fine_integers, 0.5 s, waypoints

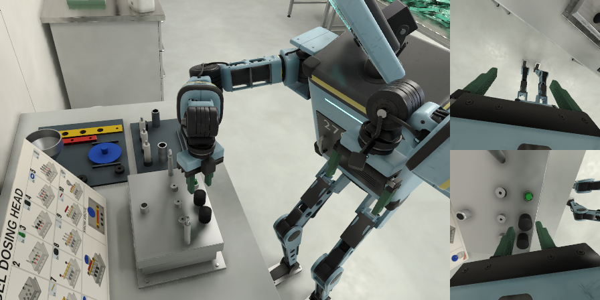R 541 -126 950, 0 1 -100, -100 -3 0, 43. L 361 176 1122, -1 0 -100, 0 -100 0, 110. Base. Camera 882 387 1612, -48 -59 -65, -82 57 8
54149,-12590,95045,-22519,21795,148,4324,36146,17567,112175,-31401,-19,144,11000,0,0,0

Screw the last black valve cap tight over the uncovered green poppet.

53365,-21825,101915,-25658,17845,133,4324,36127,17547,112207,-31400,-18,136,11000,5,2,1
